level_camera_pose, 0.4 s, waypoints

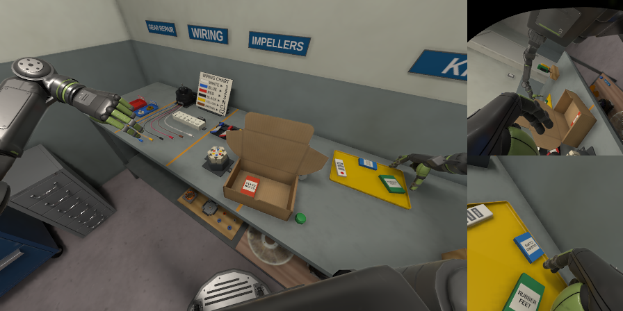R 665 497 367, 0 100 -2, 10 2 100, 96, tips 15 -10 124, 24 101 126, 7 104 126, -10 40 66, -22 39 60. L -289 276 362, 48 85 20, -79 33 52, 32, tips 15 -24 125, 24 -70 125, 7 -70 125, -10 -40 66, -22 -39 60. Base. Head -12 46. Camera 568, 0 72 69, 100 0 0
R666624342500600498510502600096t500500500i500500500m500500500r500500500l500500500 L428569341548585520421533552032t500500500i500500500m500500500r500500500l500500500 B500500500 E500500

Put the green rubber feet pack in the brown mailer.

R666626342501600499510501600096i500503499m500501500 L428569341548585520421533552031
